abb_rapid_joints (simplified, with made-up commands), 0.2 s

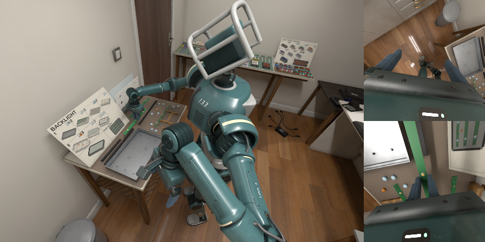R joints 32 46 -36 94 54 -97 -35, 456 -321 78, 0 -1 -100, 89 -46 1, 17. L joints 110 84 -75 136 -76 109 -104, 303 330 385, 22 10 -97, 38 -92 0, 110. Torso joints 489. Base. Camera 297 562 884, -13 -71 -69, -99 13 5
T_ROB_R: MoveAbsJ [32.1,46.0,-36.0,94.3,53.6,-96.9,-35.1], v10, fine, tool0;
T_ROB_R: g_MoveTo 17.2;
T_ROB_L: MoveAbsJ [110.4,83.7,-75.0,136.1,-76.0,109.3,-104.2], v10, fine, tool0;
T_ROB_L: g_MoveTo 110.0;
Set_torso [488.6];
Set_base [0.0,0.0,0.0];

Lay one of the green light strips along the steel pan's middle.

T_ROB_R: MoveAbsJ [33.3,39.9,-39.1,97.6,50.5,-100.3,-27.1], v400, fine, tool0;
T_ROB_R: g_MoveTo 13.6;
T_ROB_L: MoveAbsJ [110.4,83.8,-75.0,136.2,-76.0,109.3,-104.2], v10, fine, tool0;
Set_base [-0.1,0.1,0.0];
